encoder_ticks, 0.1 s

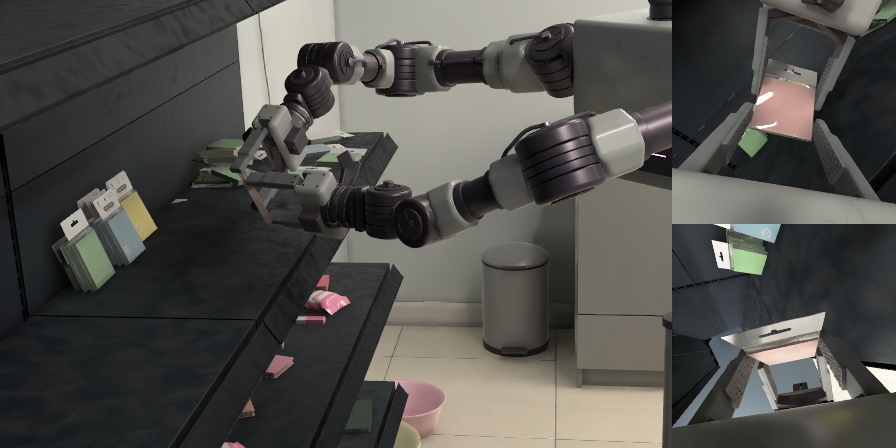R joints 51 78 -40 107 -45 -4 -3, 605 -388 110, 78 33 -53, -48 -22 -85, 78. L joints 83 -9 -118 66 26 -13 -144, 604 -343 99, 42 -91 0, -49 -22 -85, 78. Torso joints 892. Camera 1451 1157 568, -52 -80 -29, -83 56 -6
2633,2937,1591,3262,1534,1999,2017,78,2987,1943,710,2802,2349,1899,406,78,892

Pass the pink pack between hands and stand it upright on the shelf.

2633,2938,1591,3262,1533,2002,2017,69,2987,1944,710,2801,2348,1900,407,96,892
